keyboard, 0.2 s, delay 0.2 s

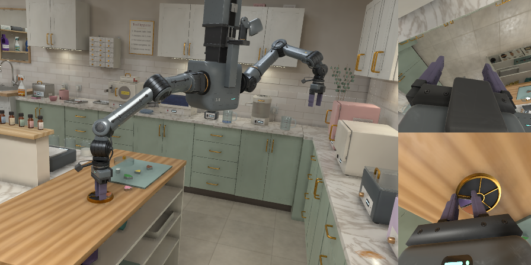R -371 598 1261, 0 100 0, -61 0 79, 32. L 727 227 1960, 0 100 0, -71 0 -71, 94. Base. Camera 1506, 2 23 97, 100 -8 0

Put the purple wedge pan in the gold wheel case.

R> z15
